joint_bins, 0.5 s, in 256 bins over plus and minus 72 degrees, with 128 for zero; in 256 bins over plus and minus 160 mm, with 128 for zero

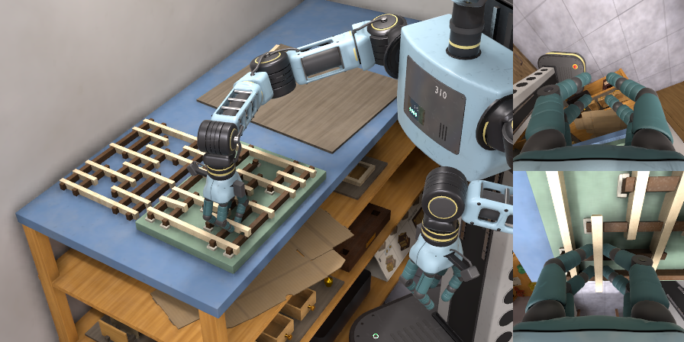R joints 75 24 -74 74 -106 96 18, 550 -112 858, 0 0 -100, -87 -50 0, 5, tips 18 -11 130, 19 10 130, -19 11 130, -19 -11 130. L joints 72 91 -61 132 -83 97 45, 342 331 944, 1 -1 -100, 100 6 1, 20, tips 19 18 131, 19 -18 131, -19 -18 131, -19 18 131. Torso joints 625. Base. Camera 956 1053 1911, -31 -74 -60, -90 42 -6

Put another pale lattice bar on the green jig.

126 128 127 127 127 125 127 0 128 128 128 128 128 128 128 128 128 128 128 128 128 128 128 128 128 128 128 45 128 128 128 128 128 128 128 128 128 128 128 128 128 128 128 128
